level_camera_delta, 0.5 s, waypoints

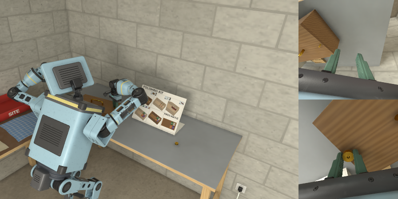R -222 1001 1686, 1 100 1, -66 0 75, 24. L -709 916 1864, 43 87 25, -49 0 87, 39. Base. Camera 1137, 3 48 88, 100 -6 0

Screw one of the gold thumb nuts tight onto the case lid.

R500502500501608502476 L500500500 B500500500
